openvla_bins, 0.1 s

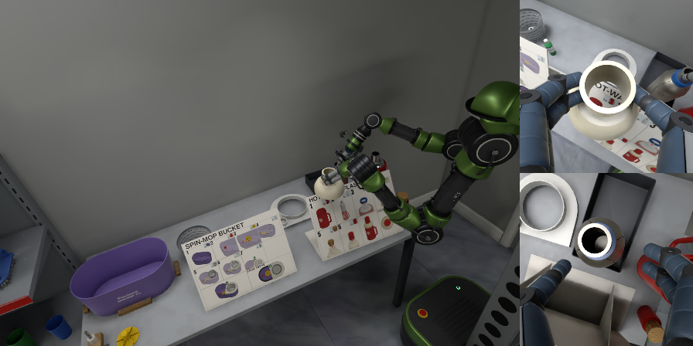R 410 -62 1537, -13 59 80, 73 -49 48, 83, tips 0 -51 146, 12 50 147, -12 50 147. L 281 7 1273, -45 25 85, 69 -50 52, 49, tips 0 35 145, 12 -32 146, -12 -32 146. Base. Camera 1205, -14 -79 -60

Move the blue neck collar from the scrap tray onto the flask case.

127 128 128 128 128 128 169 128 128 128 128 128 128 128 128 128 128 128 128 128 128 128 70 128 128 128 128 128 128 128 128 128 128 128 128
